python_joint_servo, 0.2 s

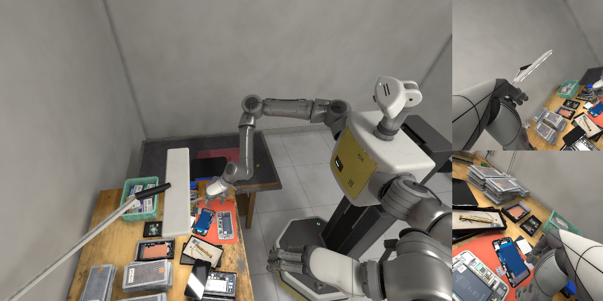R joints 76 44 -100 105 35 -57 97, 668 -80 101, -3 1 -100, 99 11 -3, 30, tips 13 19 134, 16 84 136, 7 47 80, -11 44 71. L joints 104 119 -79 129 112 -43 8, 513 401 545, 33 -18 -93, -82 43 -38, 104, tips 9 10 133, 25 -112 135, 6 -113 135, -11 -113 131. Torso joints 723. Camera 701 577 1124, -9 -71 -70, -99 13 0
right.servo_j([1.325, 0.764, -1.749, 1.830, 0.606, -0.988, 1.687])
right.gripper.move(0.030)
right.move_thumb(0.013, 0.019, 0.134)
right.move_index(0.016, 0.084, 0.136)
right.move_middle(0.007, 0.047, 0.080)
right.move_ring(-0.011, 0.044, 0.071)
left.servo_j([1.818, 2.075, -1.381, 2.247, 1.954, -0.748, 0.145])
left.gripper.move(0.104)
left.move_thumb(0.009, 0.010, 0.133)
left.move_index(0.025, -0.112, 0.135)
left.move_middle(0.006, -0.113, 0.135)
left.move_ring(-0.011, -0.113, 0.131)
torso.move(0.723)

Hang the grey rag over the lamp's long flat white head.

right.servo_j([1.294, 0.865, -1.757, 1.955, 0.592, -1.096, 1.816])
right.gripper.move(0.033)
right.move_thumb(0.012, 0.015, 0.134)
right.move_index(0.016, 0.083, 0.136)
right.move_middle(0.006, 0.047, 0.080)
right.move_ring(-0.010, 0.044, 0.071)
left.servo_j([1.818, 2.075, -1.380, 2.246, 1.953, -0.749, 0.145])
